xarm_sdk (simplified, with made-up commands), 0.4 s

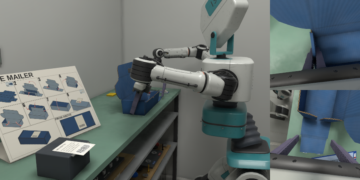R 491 -290 898, 10 15 -98, 99 7 11, 124. L 481 76 879, 33 1 -94, 4 -100 0, 9. Base. Camera 20 1237 1249, 35 -91 -20, -93 -36 -1
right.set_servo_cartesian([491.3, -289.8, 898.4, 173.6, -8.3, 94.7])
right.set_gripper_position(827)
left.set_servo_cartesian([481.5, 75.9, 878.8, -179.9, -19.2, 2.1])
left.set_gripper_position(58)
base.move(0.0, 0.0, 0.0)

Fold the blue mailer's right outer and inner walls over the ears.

right.set_servo_cartesian([492.2, -309.7, 876.5, 180.1, 5.1, 94.0])
left.set_servo_cartesian([481.3, 76.0, 876.9, -179.8, -18.8, 1.9])
left.set_gripper_position(32)
base.move(-0.1, 0.0, 0.0)
